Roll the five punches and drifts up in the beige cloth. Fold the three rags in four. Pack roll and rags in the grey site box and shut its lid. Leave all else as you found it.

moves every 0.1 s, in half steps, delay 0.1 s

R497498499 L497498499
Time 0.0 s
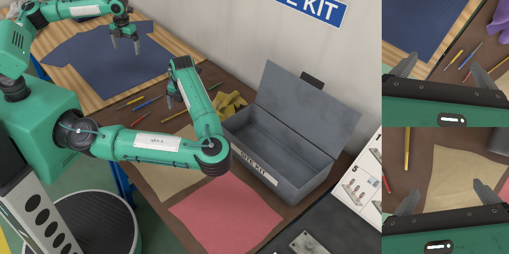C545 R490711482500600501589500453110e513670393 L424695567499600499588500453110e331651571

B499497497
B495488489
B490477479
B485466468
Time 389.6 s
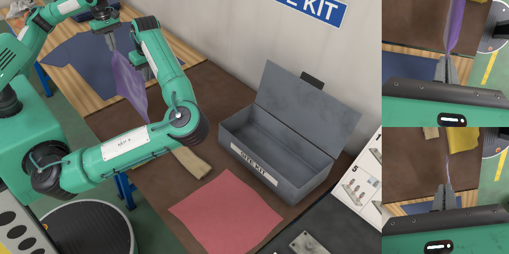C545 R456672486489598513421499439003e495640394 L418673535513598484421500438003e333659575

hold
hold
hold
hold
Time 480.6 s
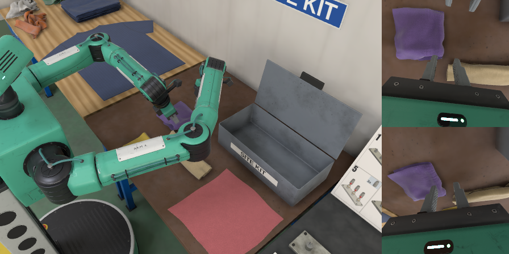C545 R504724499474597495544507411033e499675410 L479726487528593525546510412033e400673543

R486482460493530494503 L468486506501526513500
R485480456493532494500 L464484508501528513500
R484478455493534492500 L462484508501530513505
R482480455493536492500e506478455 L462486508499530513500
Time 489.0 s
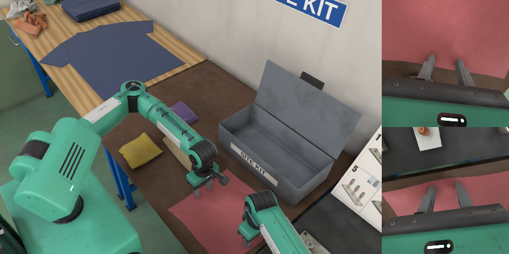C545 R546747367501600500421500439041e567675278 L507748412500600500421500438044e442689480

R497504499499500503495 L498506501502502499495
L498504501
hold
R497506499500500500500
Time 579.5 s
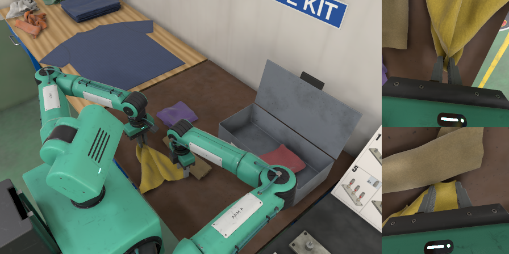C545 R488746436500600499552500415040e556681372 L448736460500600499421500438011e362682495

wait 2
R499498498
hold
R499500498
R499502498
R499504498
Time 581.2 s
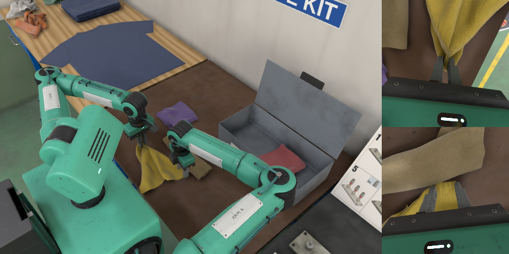C545 R488747436500600501552501414035e556682372 L448736460500600499421500438011e362682495

hold
R501506497498500501496
R499506498
hold
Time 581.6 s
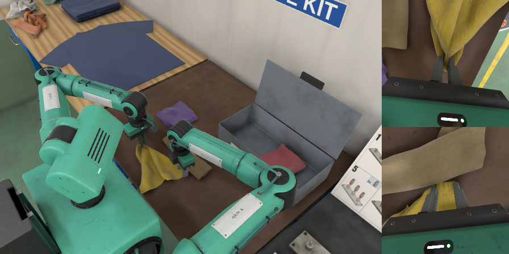C545 R488747436499600500552501414031e556682372 L448736460500600500421500438011e362682495

hold
R499504498499500498496
hold
hold
hold
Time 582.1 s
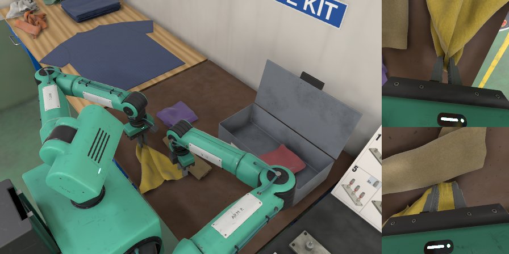C545 R488746436500600501552500414027e555682372 L448736460500600499421500438011e362682495

R499506498498500501496
hold
hold
hold
R499504498499500498497
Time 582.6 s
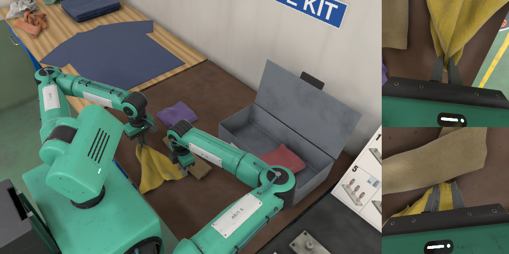C545 R488747436499600500552501414023e555682373 L448736460500600499421500438011e362682495

hold
hold
hold
R499506498500500500495
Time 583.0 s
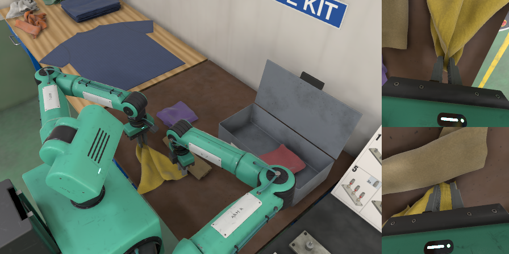C545 R488746436500600500552500414020e555682373 L448736460500600499421500438011e362682495

hold
hold
hold
R499504498497500499497
hold
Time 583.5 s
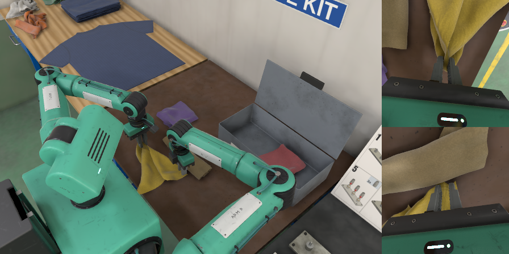C545 R487747437500600501552501414015e555682373 L448736460500600499421500438011e362682495

hold
R499506496500500500500
R499506498500500500494
R498504501500500500494
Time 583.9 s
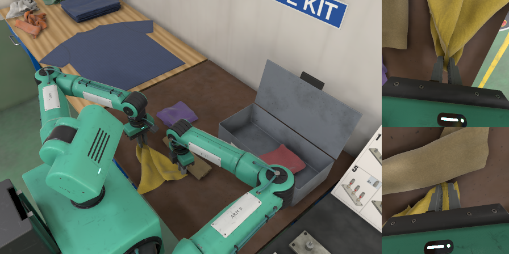C545 R487746437500600500552500414012e555682373 L448736460500600499421500438011e362682495

R497504499500500500495
hold
R499506496
hold
hold
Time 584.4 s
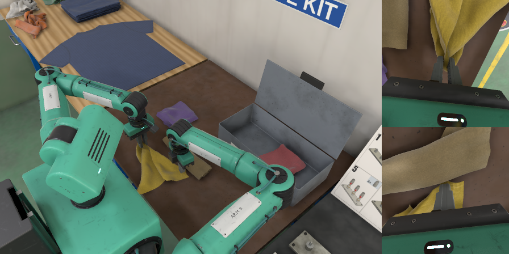C545 R487746437500600501552501414000e555682373 L448736460500600499421500438011e362682495

R499504498
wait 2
L499500498500500500506
L499504498500500500514
L499506498
L501508497500500500514
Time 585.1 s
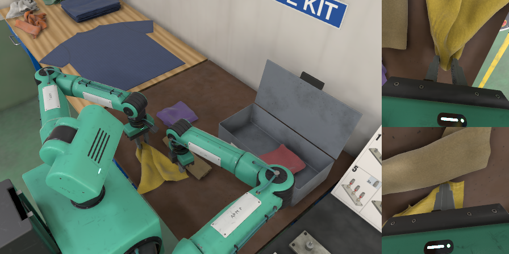C545 R487746437500600500552501414000e555682373 L448737460500600499421500438025e362682495

L501508497
L499504498500500500506
L498492501501496502500
L497480503503494501504
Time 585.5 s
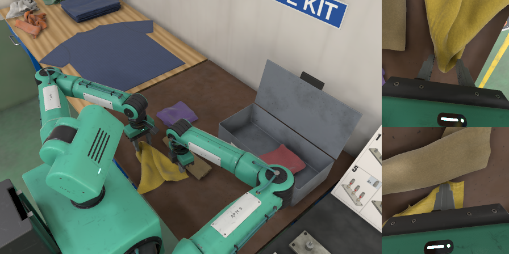C545 R487746437500600500552501414000e555682373 L448739460500600499422499438045e362683495

L495462509502488499500
L493446514500482500500e488482496
Re499502503 L494442513500478500500e492480497
L497446510500476500500
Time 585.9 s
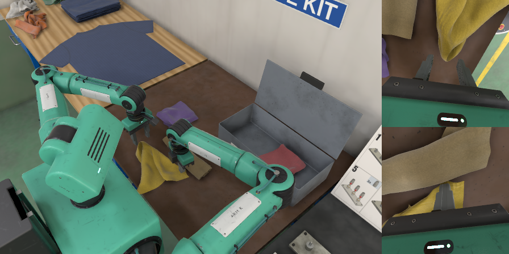C545 R487747437500600500552500414000e555682373 L447728463500600500431500428049e359679494

L501450508500472500500
L503452507500468500500
L502456506500466500500
L504460505500468500500
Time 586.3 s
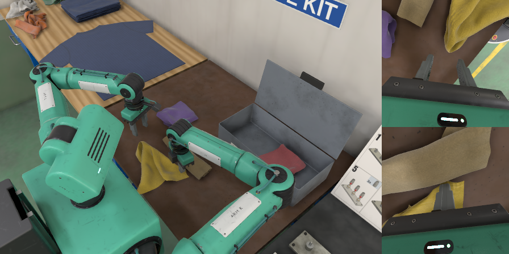C545 R487746437500600500552500414000e555682373 L447719465500600500446500416049e360677494

L504468505500474500500
L503480503501482502500
L500490500500490500500
hold
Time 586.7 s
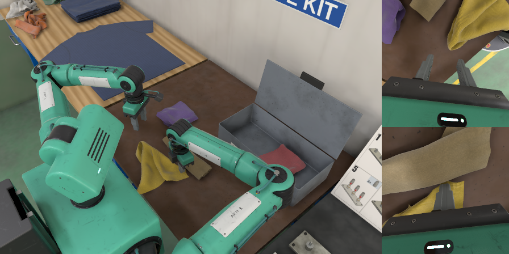C545 R487746437500600500552500414000e555682373 L448713467499600500462500407049e362676495

L499498498500500500500
L501498497
R500504496
R503504492
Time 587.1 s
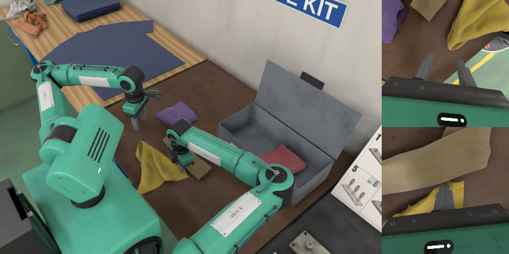C545 R487746437500600500552501414000e555682373 L448713467500600500463500407049e361676495

R506504487
R512502476499502498500
R519502467497504499500
R525502460498504501500
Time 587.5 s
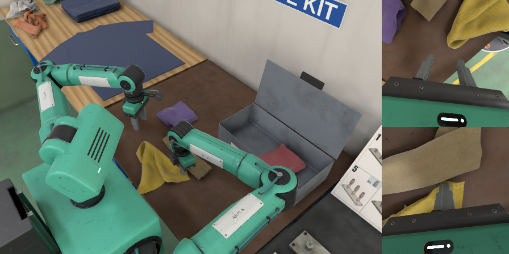C545 R490746433500600500551500414000e558681370 L448713467500600500463500407049e362676495

R527502455500504500500
R530502452500506500500
R532502451500506500500
R532504451500506500500
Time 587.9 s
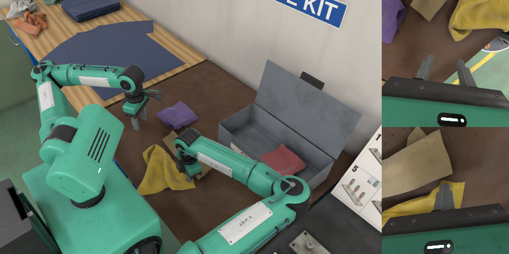C545 R495746425500600501548501412000e563681363 L448713467500600500463500407049e362676495

R531502453497506499500
R530502456497506499500
R531504460500508500500
R532504462500510500500
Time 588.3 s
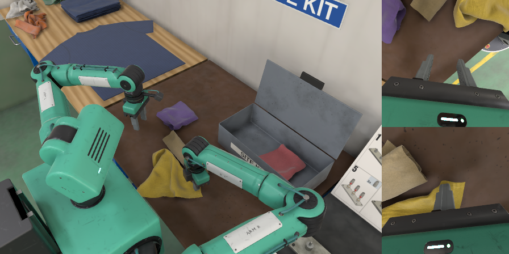C545 R502746416500600500543500410000e569681354 L448713467500600500463500407049e361676495

R535504463498510501500
R538504466498512501500
R541504467497514499500
R543504468497514499500
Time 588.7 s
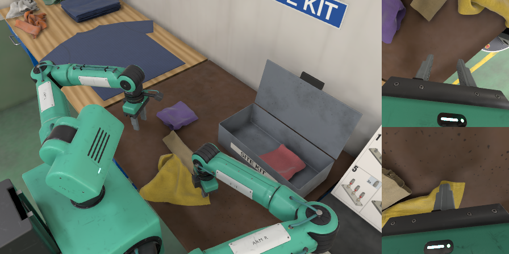C545 R511747408500600500534500406000e574681341 L448713467500600500463500407049e361676495

R544504470500516500500
R546504469500516500500
R545504472498516501500
R544504474497516499500
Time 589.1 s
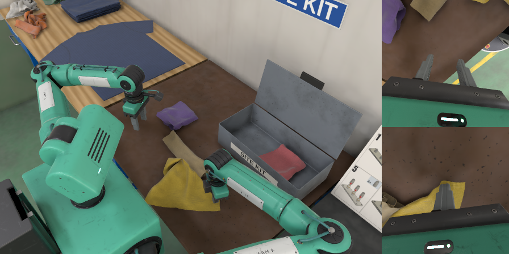C545 R519747403500600501524501403000e577681332 L448713467500600500463500407049e361676495

R544504474499516498500
R542504477500514500500
R542504477498514501500
R546504480498516501500
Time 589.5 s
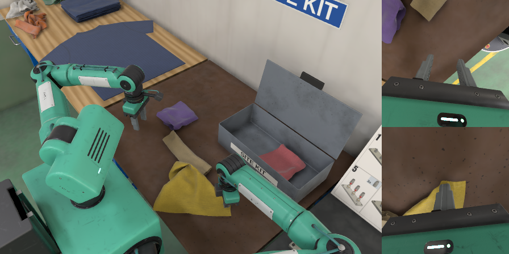C545 R529746398499600501513501401000e579681322 L448713467500600500463500407049e361676495

R548504481499516498500
R551504482499516498500
R554504483500516500500
R554504485498516501500
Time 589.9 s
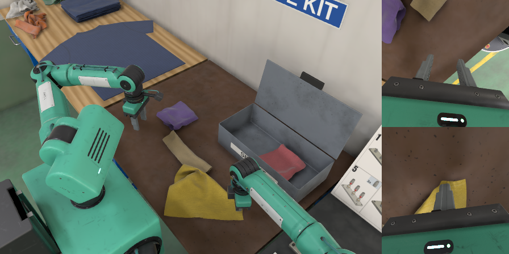C545 R539746395500600500501500400000e580680313 L448713467500600500463500407049e361676495

R552504486498516501500
R549504487500516500500
R545504489499514498500
R539504491499512498500
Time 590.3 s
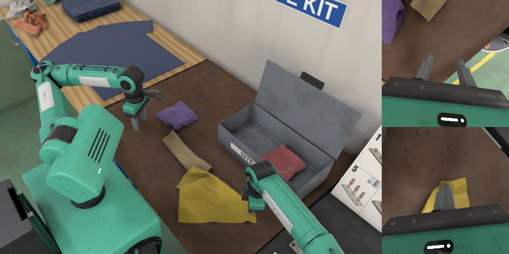C545 R550746393499600500489500401000e581681305 L448713467500600500463500407049e361676495

R531504492500510500500
R523504493500506500500
R515504494500504500500
R507504497
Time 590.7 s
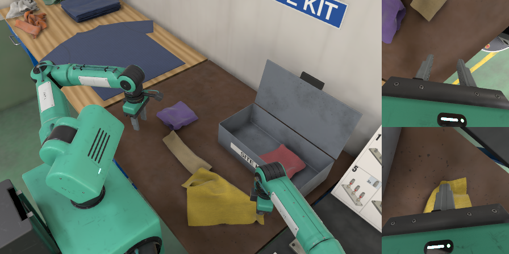C545 R557746391499600500483500401000e580681302 L448713467500600500463500407049e361676495

hold
hold
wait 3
R501502497 L507498486500498500500
R501500497499500498510 L519498471500496500500
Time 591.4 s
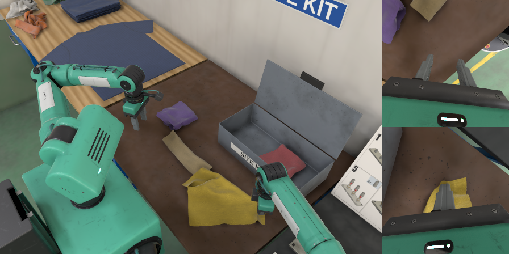C545 R557746391499600500483500401000e580681301 L448713466500600500463500407049e363676495

R500496496499500498506 L533498453500492500500
R499490496500500500504 L543498436500490500500e580484529
R499486498500498500500 L552498424502488499500e603474528
R499484496500498500504 L557498415502488499500e620472526
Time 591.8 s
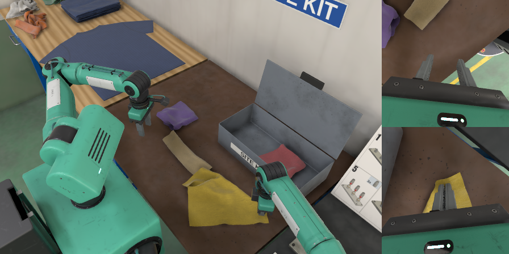C545 R557746391500600500483500402005e580680301 L455713457500600500468500405049e374674499

R499486496 L558500413499488498500
R499486496499498498507 L555500416497486499500
R497486497 L553502417497488499500
R497486497500498500509 L550508420500490500500
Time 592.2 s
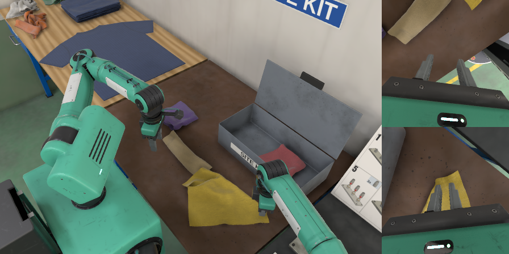C545 R557742391501600499484500401015e580679301 L469713436500600500479500402049e409667502

R499488496500496500500 L548516419500490500500
R498488494500494500509 L549524416499490498500
R495488493 L549532416499490498500e618500466
R495488493500496500507 L546536420497490499500e608506462
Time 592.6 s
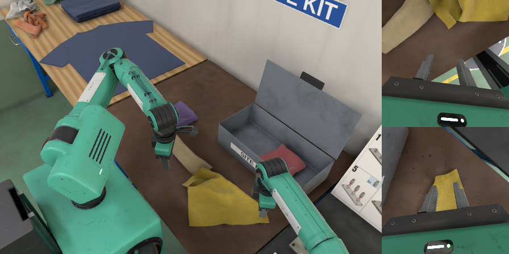C545 R557740390501600499487499401033e580678301 L478717420499600501486501401049e430666498

R498492494500494500500 L542536426497492499500e596514460
R496494495500494500504 L539536431499492498500e590518456
R495496493500494500500 L537538436499490498500e580518453
R497498493500492500504 L536542439500490500500
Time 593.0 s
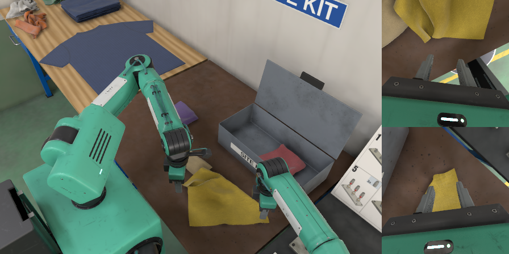C545 R556738389500600499491499400044e580677300 L488725403500600501493501400049e453667488

R497498493500492500500 L533542442497492499500
R497498493500494500500 L531540447497492499500
R496498495500496500500 L523532461499494498500
R497498497500496500500 L513522473499496498500
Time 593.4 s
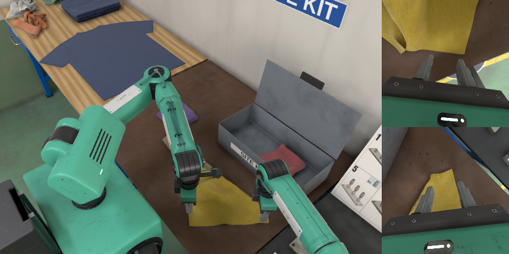C545 R556738387500600499496499400048e580677298 L496735390499600500500500400049e468673478

L505510485
hold
hold
hold
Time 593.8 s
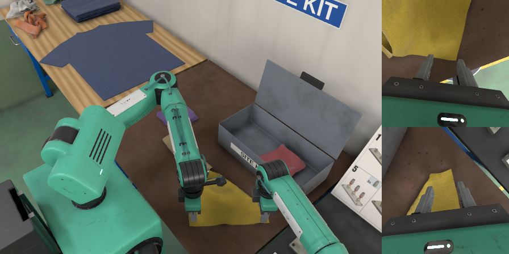C545 R556738387500600499498499400048e580677298 L498738386500600500502500400049e472675475

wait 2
R494498502 L497500503
R495498504
L496498501
hold
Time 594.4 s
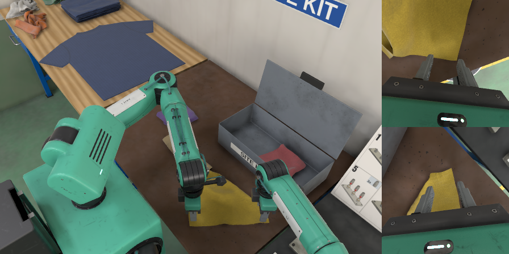C545 R556738387500600499498499400048e580677298 L498738386500600500502500400049e471675475

R497498499
hold
R497498499500498500500
R497498499500494500500
R497498499502490499500
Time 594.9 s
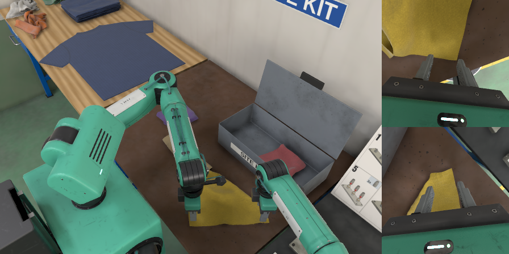C545 R556738387500600499499499400048e580677298 L498738386500600500502500400049e471675475

R497498499502486499500 L497500499
R497498497500482500500
R497498497500478500500 L497500499500498500500
R497498497500476500500
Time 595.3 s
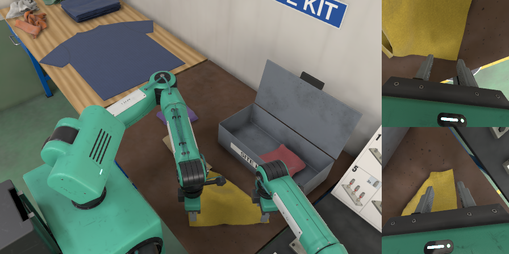C545 R556738387500600500509500400048e580677297 L498738386500600500502500400049e472675475

R497498497500472500500
R497498497500470500500 L497500499
R497498497500468500500
R496498495500466500500e500496496 L497500499500498500500
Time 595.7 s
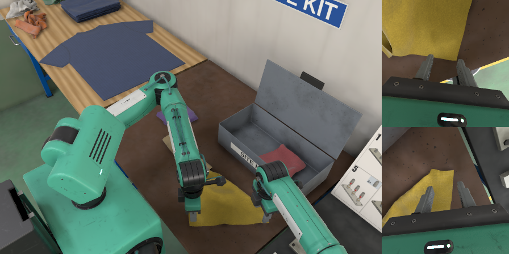C545 R556738386500600500530500405048e580678296 L498738386500600500502500400049e472675475

R496500495500464500500 L497500499
R497500497500464500500
R497500497500464500500 L497500499
R499498496500464500500 L497500499500498500500
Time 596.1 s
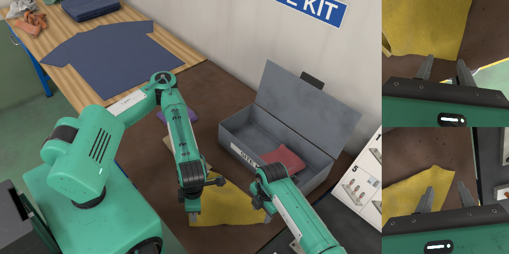C545 R555739385500600500558500419048e580678295 L498738386500600500503500400049e472675474

R499498496500464500497 L497500499500498500497
R497498499500466500500 L497500499
R496498500500466500500 L497502499
R497498499500468500500 L498502501499498498500
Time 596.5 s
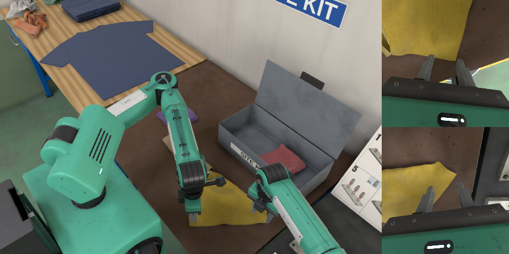C545 R555739385500600500578500437045e580678295 L498739385499600500504500400046e472675474

R498498501500470500500
R498500501500468500500e501496502 L497502499500498500500e499502503
R498502501500466500500 L497504499
R497504499500464500500 L497504499
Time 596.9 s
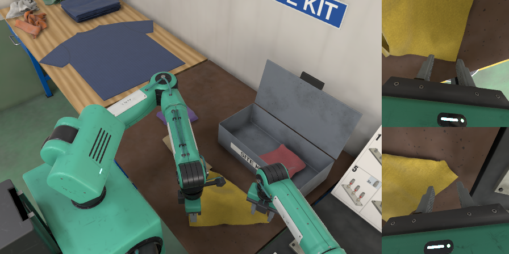C545 R555739385500600500590500456045e580678295 L498739385500600500506500400046e472675474

R496506500500464500500 L498504501
R498504501500466500500 L498506501500498500500
R498506501500468500500 L496508501
R498508501502476499500 L496508500
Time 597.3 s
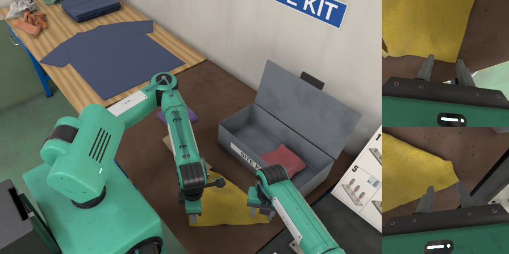C545 R555741385499600500599501485045e580679295 L498741385500600500507500400046e472677474

R497508499502482499500 L497510499
R497512499500488500500 L497514499
R496516501500492500500 L498518501
R496516501500494500500 L498520501
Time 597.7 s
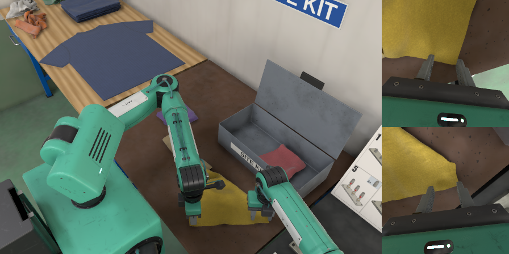C545 R555743384500600501600500497045e580680295 L498744385500600500507500400046e472678474

R497512499 L498518501
R497506499
hold
R498498501
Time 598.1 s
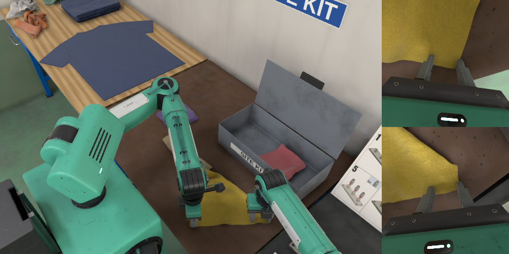C545 R555746384499600500600501500045e580681295 L498747385500600500507500400046e473680474

hold
L498500501
R498500501 L498502501
R497504499 L498502501
R497504499 L497502499
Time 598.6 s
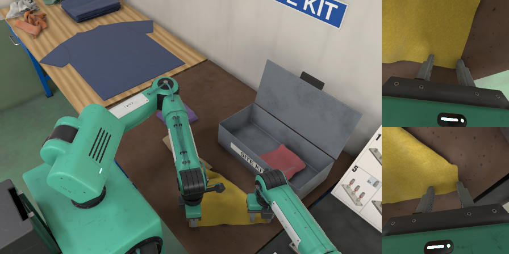C545 R555746385499600500600501500045e580681295 L498748385500600500507500400046e473681474

R497506499 L497504499
L498506501
hold
hold
L498504501
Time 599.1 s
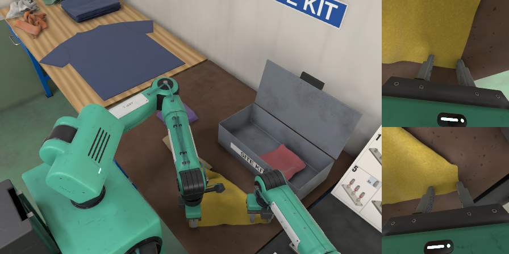C545 R555747385500600501600500500045e580682295 L498748385500600500507500400046e473681474

hold
R497506499498500501496 L498504501500500500495
hold
R496504500
hold
R496504500501500502496 L498502501500500500497
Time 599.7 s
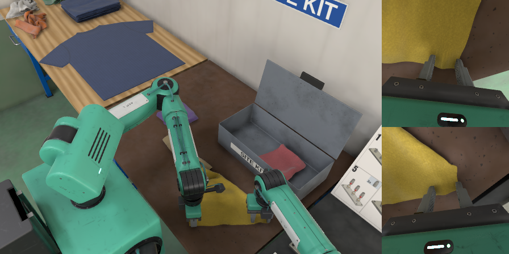C545 R555747385500600500600500500042e580682295 L498748385500600500507500400041e473681474

hold
R497506499500500500496 L498504501502500499496
R496504500 L497504503
R496504500498500501496 L497504503500500500496
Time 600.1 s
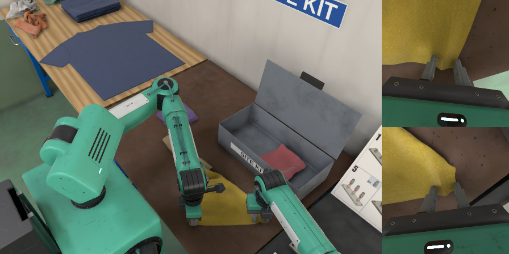C545 R555747385500600501600500500034e580682295 L498748385500600501507501400034e473681474

R496506500
R496506500500500500496 L496504501500500500496
hold
R497504499498500501496 L497504503500500500496
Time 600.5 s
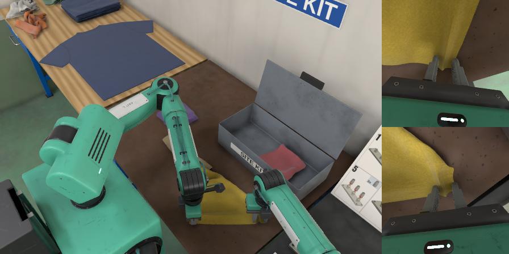C545 R555747385500600501600500500027e580682295 L498748386500600500507500400027e472681474

hold
R497506499500500500496 L496504501500500500496
L498504501
R497504499500500500496 L498504501500500500497
